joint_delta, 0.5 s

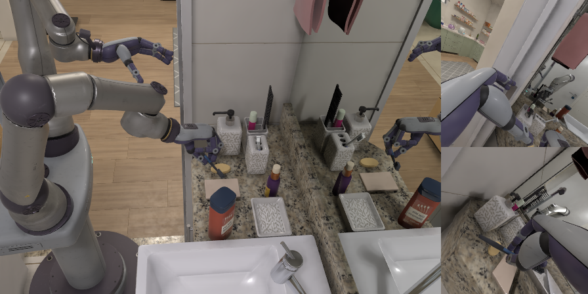R joints -20 15 117 80 -28 -103, 505 -162 83, 34 -19 -92, 92 27 28, 7, tips 16 35 137, 23 57 138, 6 59 137, -11 27 71. L joints -59 -3 133 79 -57 0, 379 42 263, 69 -63 -36, -71 -69 -14, 106, tips 17 12 136, 28 -115 137, 6 -116 138, -18 -116 134. Camera 353 -892 883, 17 68 -71, 98 -20 5

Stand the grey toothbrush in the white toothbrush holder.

R476478564090493629493t501512496i500494498m500496498r500500500
